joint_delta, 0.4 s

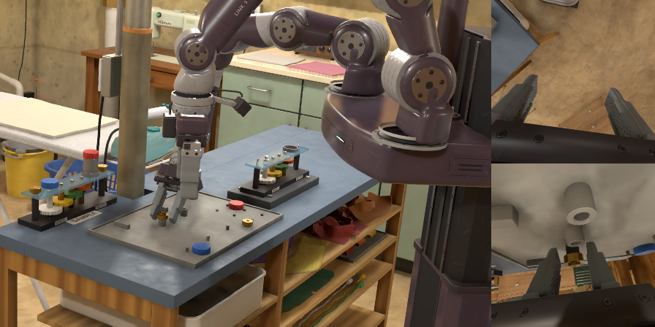R joints 36 86 3 81 72 48 -167, 455 -278 33, 32 64 -70, -89 45 0, 37. L joints 1 19 31 94 0 36 -1, 445 193 275, 0 0 -100, 0 100 0, 94. Torso joints 900. Base. Camera 551 1513 712, -15 -95 -29, -99 13 8

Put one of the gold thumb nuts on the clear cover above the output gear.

R500496501504500500501463 B500500500
